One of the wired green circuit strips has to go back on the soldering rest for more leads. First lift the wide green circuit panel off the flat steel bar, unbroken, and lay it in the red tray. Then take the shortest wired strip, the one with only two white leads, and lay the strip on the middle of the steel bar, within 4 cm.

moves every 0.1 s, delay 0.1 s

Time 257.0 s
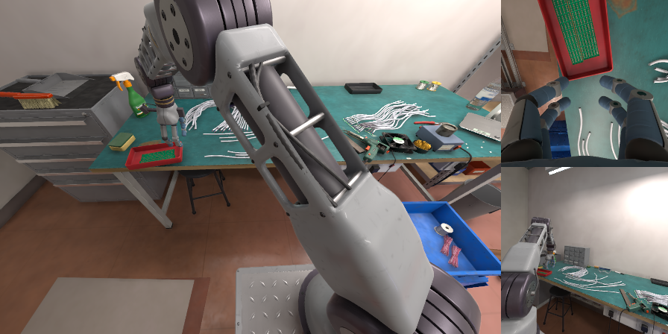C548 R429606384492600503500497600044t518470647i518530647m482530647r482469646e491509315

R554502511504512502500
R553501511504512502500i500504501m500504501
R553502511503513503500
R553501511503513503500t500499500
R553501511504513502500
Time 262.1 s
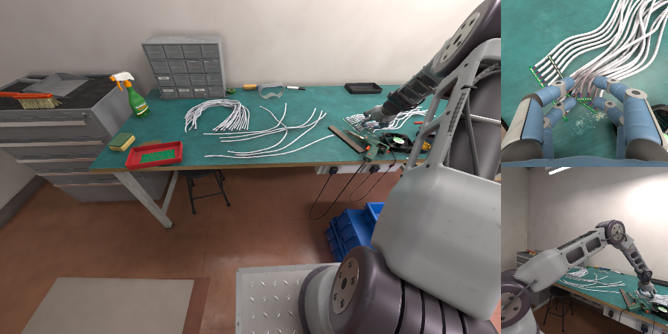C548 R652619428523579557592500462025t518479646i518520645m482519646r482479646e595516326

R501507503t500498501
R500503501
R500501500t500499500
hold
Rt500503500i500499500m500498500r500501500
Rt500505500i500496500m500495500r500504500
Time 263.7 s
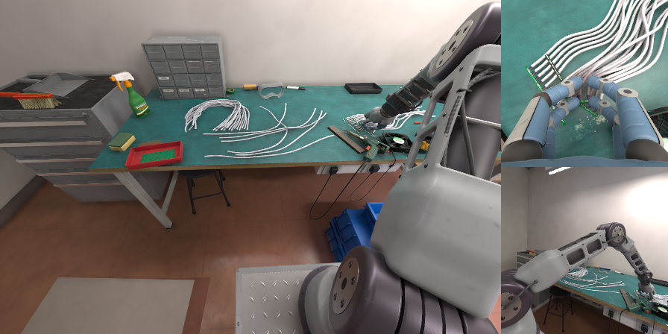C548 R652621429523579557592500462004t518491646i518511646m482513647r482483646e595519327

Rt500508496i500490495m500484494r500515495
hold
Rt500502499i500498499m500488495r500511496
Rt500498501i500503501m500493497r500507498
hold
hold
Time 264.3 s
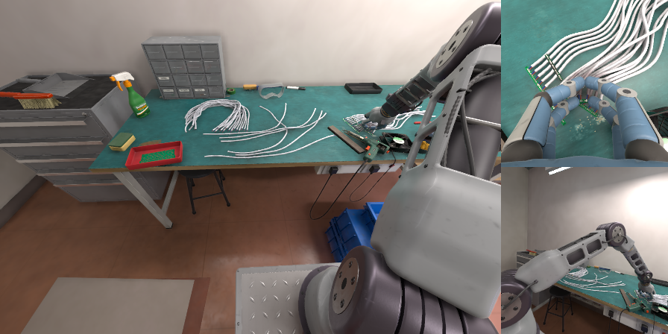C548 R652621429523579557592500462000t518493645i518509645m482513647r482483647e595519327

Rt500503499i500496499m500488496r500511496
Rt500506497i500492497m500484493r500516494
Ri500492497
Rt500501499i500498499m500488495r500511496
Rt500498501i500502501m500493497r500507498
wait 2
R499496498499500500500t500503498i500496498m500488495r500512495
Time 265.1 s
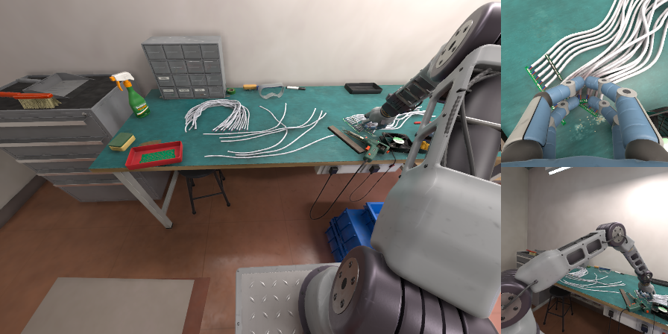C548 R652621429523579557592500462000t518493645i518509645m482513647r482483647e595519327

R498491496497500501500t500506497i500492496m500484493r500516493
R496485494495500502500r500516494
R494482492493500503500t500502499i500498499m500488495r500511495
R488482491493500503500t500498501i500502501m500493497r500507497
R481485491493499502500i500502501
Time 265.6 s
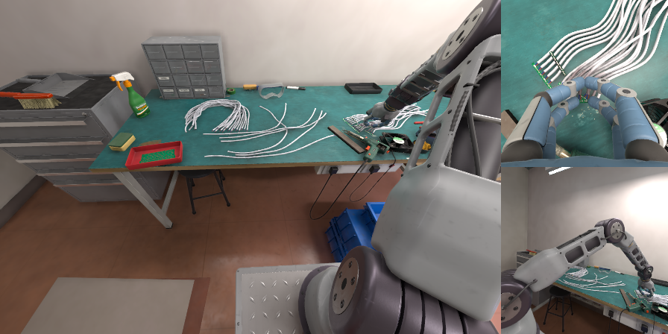C548 R650615426521584551592500462000t518494644i518507644m482513647r482483647e594515326

R472490493495498502500r500507498
R467494494496498502500t500503499i500496498m500488495r500511496
R465498494496498501500t500506497i500492496m500484493r500515494
R465499495496498500500t500505498i500493497
R465503497496498500500t500501499i500498499m500488495r500511496
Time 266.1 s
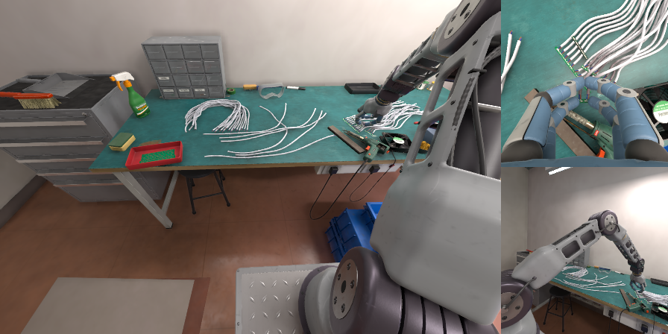C548 R633611422517588544594499465000t518495644i518507644m482513647r482483647e585506324

R464505499496498500500t500498501i500502501m500493497r500507498
R464508500495497499500
R466509501495497499500
R468510502495497499500t500503499i500496499m500488496r500512496
R470510502496497499500t500506498i500492497m500484494r500516494
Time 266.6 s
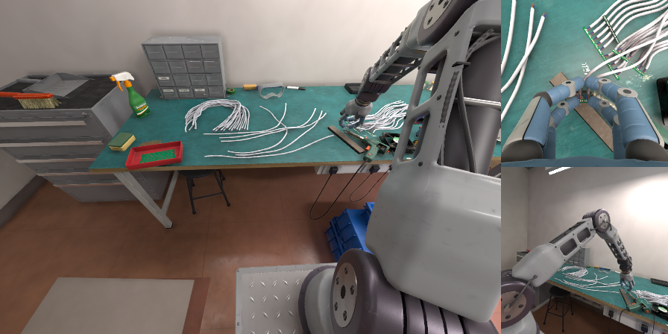C548 R614615422516591537595495470000t518493645i518508644m482513647r482483647e576504326

R477507501497498499500
R486505500498499499500t500502499i500498499m500488495r500511496
R493502500t500498500i500502501m500493497r500507498
Ri500502501
hold
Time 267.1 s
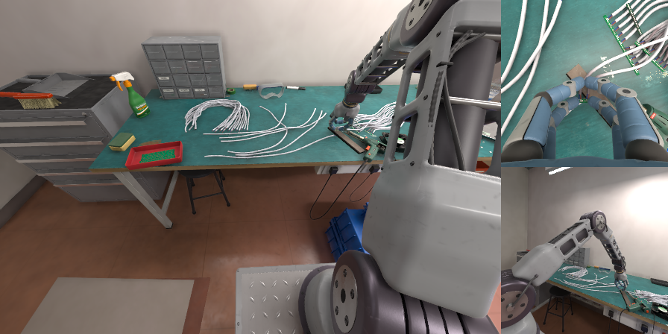C548 R607617423517592534596493472000t518493645i518508645m482513647r482483647e572505328

Rt500503499i500497498m500488495r500512495
R500501500t500506497i500492496m500484493r500516493
R498504500499500498500r500516494
R496507500498500495500t500502499i500498499m500488495r500512495
R494510500498500493500t500498501i500502501m500493497r500507497
R494512499498500492500
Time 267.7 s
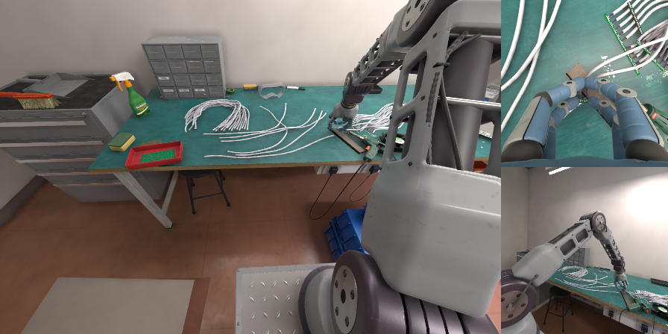C548 R607619422520592533595490472000t518495644i518507644m482513647r482483647e571505329

R494511499498500492500
R495508500498499494500t500503499i500496499m500488495r500511496
R498503500500499499500t500506498i500492497m500484493r500515494
R501500499502500505500
R503498498504500510500t500501499i500498499m500487495r500511496
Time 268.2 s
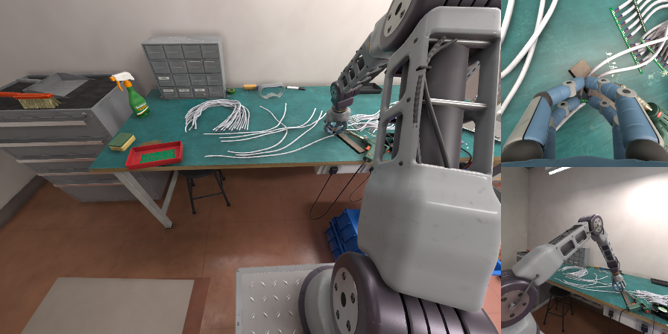C548 R604623422528591531594480473000t518495645i518507644m482514647r482484647e568507331

R504496497505500512500t500498501i500502501m500492497r500506498
R507496496504500509500
R510498495503500505500
R511500495502500503500t500503498i500496498m500488495r500511496
R512500494502500501500t500506497i500492496m500483493r500515494
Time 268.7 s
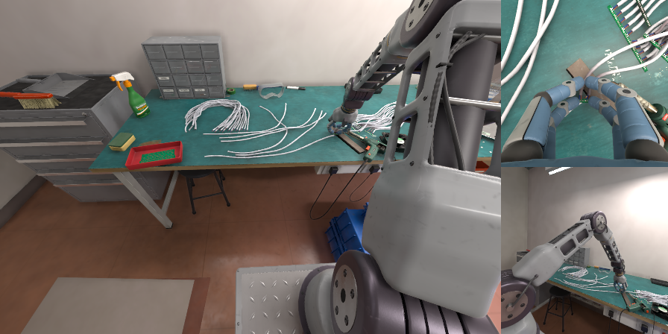C548 R607622421515592537596495472000t518493646i518509645m482513647r482484647e573505328

R511501494502500501500
R511500494t500502499i500498499m500488495r500511496
R510501495501500501500t500498501i500502501m500492497r500507498
R508501496i500502501r500507498
hold
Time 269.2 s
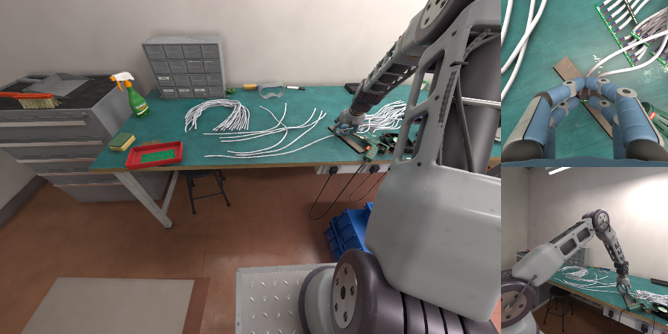C548 R613622418513591540596498472000t518493645i518508644m482512647r482483647e577504325

Rt500503499i500496499m500489496r500512496
Rt500506498i500492497m500485494r500517494
R501500500501500500500
Rt500502499i500498499m500489496r500513495
Rt500498500i500502501m500494498r500508497
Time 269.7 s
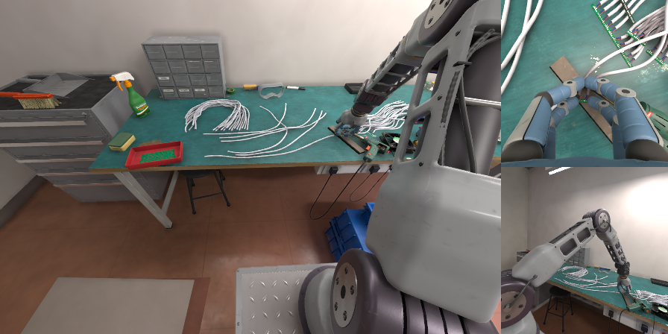C548 R614622417513591540596498472000t518495645i518507644m482512647r482482648e577504325

hold
Ri500502500
R500501500t500495501i500505501m500499499r500504498
Rt500490501i500509501m500505499r500499498
Rt500488501i500511501m500509499r500497499
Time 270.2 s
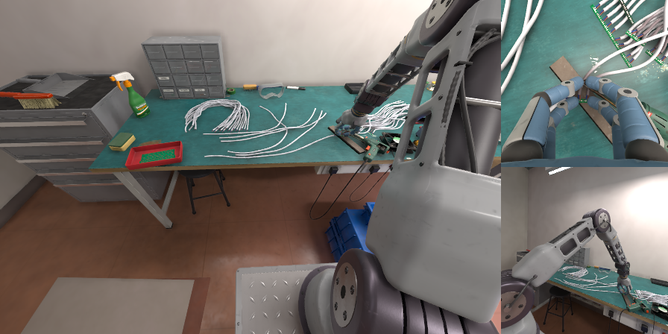C548 R614622417513590540596498472009t518488646i518513646m482513646r482482647e578504325

Rt500491501i500508501m500509500r500496500
hold
Rr500499500
hold
Ri500501500m500501501
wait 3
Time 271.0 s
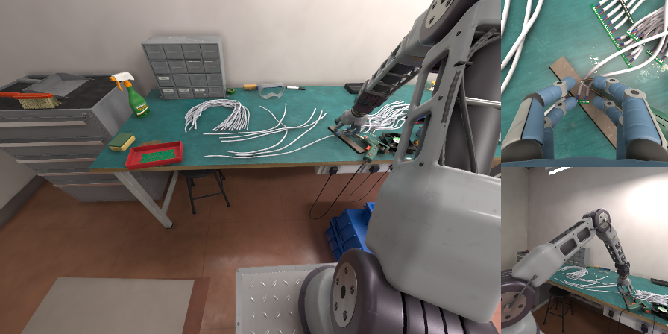C548 R614622417513590540596498472026t518479647i518521647m482521647r482479646e578504325

R499499500
R499496500
R498491499
R498487497499500501500
R497484495498500501500t500498500i500502500m500502500r500498500
R497477494496500502500t500494500i500506500m500505500r500494500
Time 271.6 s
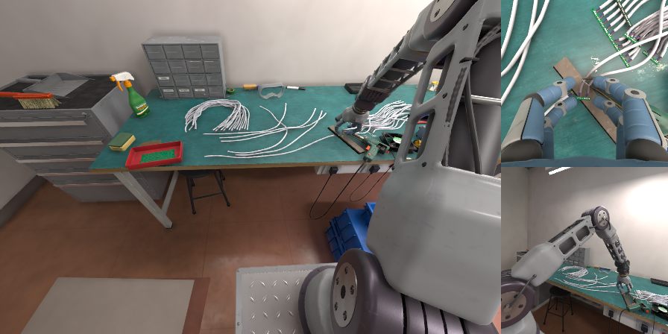C548 R613617416513591539596499472027t518479647i518521647m482522647r482479646e576501323

R496470492495500502500t500491500i500509500m500509500r500491500
R496468491494500503500t500490500i500510500m500510500r500490500
R496471491494500502500
R497479493495500502500
R498487496r500498500
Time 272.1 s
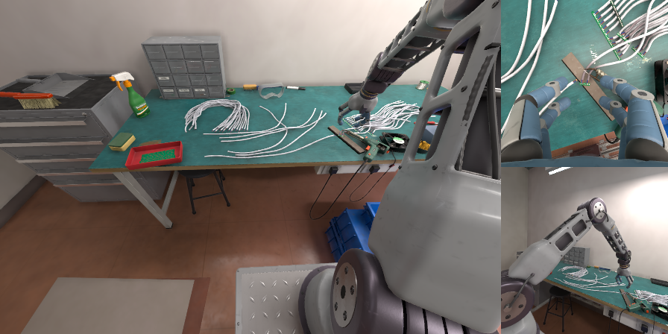C548 R611603411509595531596500472050t518467647i518532647m482532647r482468646e574495317

hold
R500498500
hold
hold
hold
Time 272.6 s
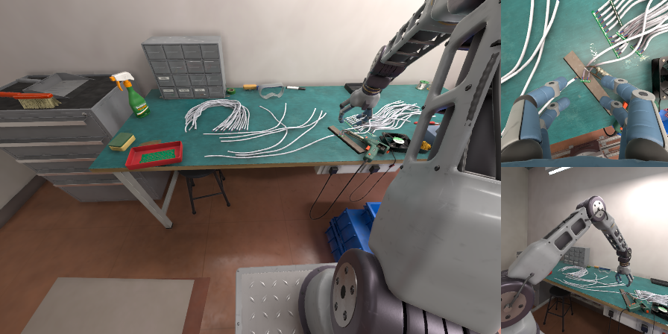C548 R611601411508595530596500472050t518467647i518533647m482533647r482467646e574494317

hold
hold
hold
hold
hold
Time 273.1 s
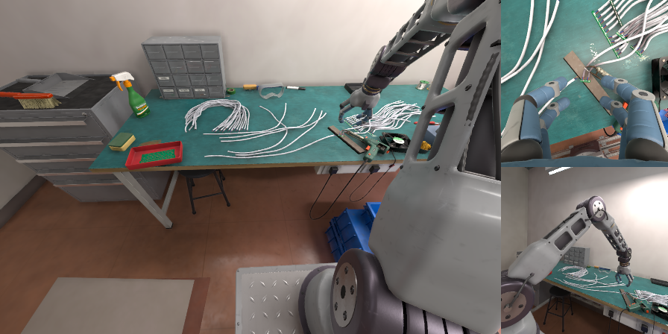C548 R611601411508595530596500472050t518467647i518533647m482533647r482467646e574494317

done
